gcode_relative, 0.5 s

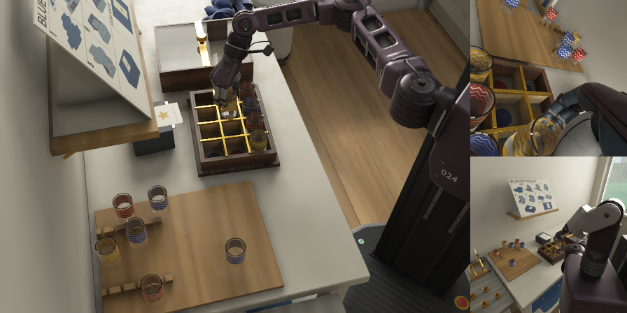R 142 -608 110, -1 1 -100, 100 5 -1, 38, tips 13 13 105, 20 63 105, 5 63 105, -8 36 47, -18 35 43. Base. Camera 900 -5 1102, -49 -37 -79, -61 79 0

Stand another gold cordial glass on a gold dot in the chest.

G91 G1 X-0.1 Y0.7 Z-31.6 A0.0 B0.0 C0.0 S22.9
